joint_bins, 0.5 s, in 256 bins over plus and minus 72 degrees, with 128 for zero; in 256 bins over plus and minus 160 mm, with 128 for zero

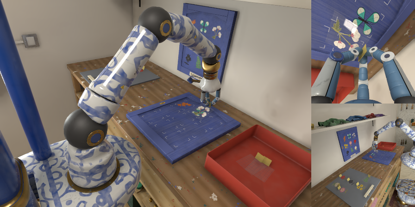R joints -8 39 -2 82 1 47 5, 644 65 97, 21 2 -98, 98 1 21, 0, tips 0 -9 146, 7 4 146, -5 3 147. Torso joints 494. Base. Camera -36 -451 593, 49 69 -53, 82 -56 3

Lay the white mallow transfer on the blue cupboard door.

137 142 130 116 130 126 118 0 128 128 128 128 128 128 128 128 128 128 128 128 128
